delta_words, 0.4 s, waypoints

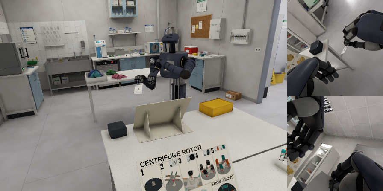R -70 483 1707, -20 47 -86, -10 -88 -46, 0, tips 15 40 123, 21 51 125, 4 51 125, -13 47 120, -27 48 110. L 59 482 1704, 0 100 0, 74 0 67, 39, tips 15 -20 124, 21 -74 125, 4 -74 125, -13 -74 122, -27 -76 109. Base. Camera 726, -2 34 94, 100 5 0

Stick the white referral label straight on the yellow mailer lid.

R down 2 near 3 ccw 1t501511496i500494498m500497498r501500500 L near 2 tipaway 0t500500500i500500500m500500500r500500500l500500500 B499500553
